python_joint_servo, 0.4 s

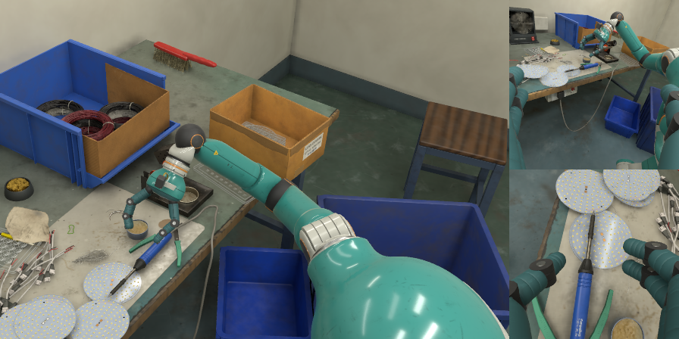R joints 15 65 56 109 -79 92 -141, 437 -455 121, 53 49 -70, 81 -54 24, 55, tips 0 -37 146, 12 35 146, -12 35 146. L joints 63 45 29 136 -64 79 -88, 360 120 294, 9 -99 -13, -99 -11 11, 126, tips 0 75 145, 12 -74 147, -12 -74 147. Torso joints 299. Camera 533 622 1137, -24 -75 -61, -97 25 8
right.servo_j([0.270, 1.135, 0.980, 1.910, -1.373, 1.614, -2.452])
right.gripper.move(0.055)
right.move_thumb(0.000, -0.037, 0.146)
right.move_index(0.012, 0.035, 0.146)
right.move_middle(-0.012, 0.035, 0.146)
left.servo_j([1.092, 0.792, 0.509, 2.381, -1.123, 1.376, -1.528])
left.gripper.move(0.126)
left.move_thumb(0.000, 0.075, 0.145)
left.move_index(0.012, -0.074, 0.147)
left.move_middle(-0.012, -0.074, 0.147)
torso.move(0.299)

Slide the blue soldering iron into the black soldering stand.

right.servo_j([0.172, 0.949, 1.081, 1.983, -1.439, 1.578, -2.472])
right.move_index(0.012, 0.036, 0.146)
right.move_middle(-0.012, 0.036, 0.146)
